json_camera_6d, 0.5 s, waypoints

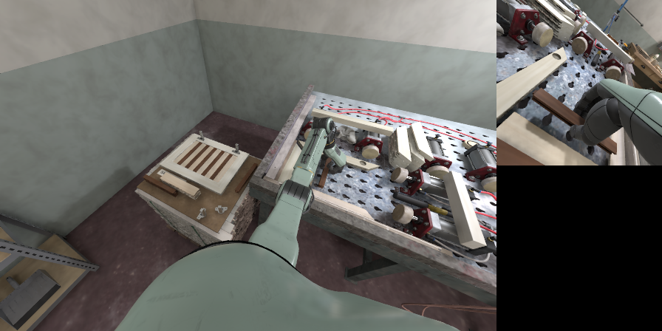R 406 14 854, -9 60 79, 88 41 -21, 18, tips 19 37 149, 30 74 150, 8 74 150, -13 51 67. Base. Head -15 50. Camera 1520, 0 -64 -77
{"arm": {"position": [0.406, 0.014, 0.854], "rotation": [0.457, -0.681, 0.572, 0.885, 0.414, -0.215], "gripper": 0.018, "thumb": [0.019, 0.037, 0.149], "index": [0.030, 0.074, 0.150], "middle": [0.008, 0.074, 0.150], "ring": [-0.013, 0.051, 0.067]}, "base": [0.000, 0.000, 0.000], "head": [-0.262, 0.874]}

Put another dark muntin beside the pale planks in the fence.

{"arm": {"position": [0.406, 0.034, 0.879], "rotation": [0.450, -0.683, 0.576, 0.888, 0.411, -0.207], "gripper": 0.003, "thumb": [0.020, 0.050, 0.145], "index": [0.030, 0.069, 0.148], "middle": [0.007, 0.067, 0.147], "ring": [-0.013, 0.051, 0.067]}, "base": [0.000, 0.000, 0.001], "head": [-0.263, 0.874]}
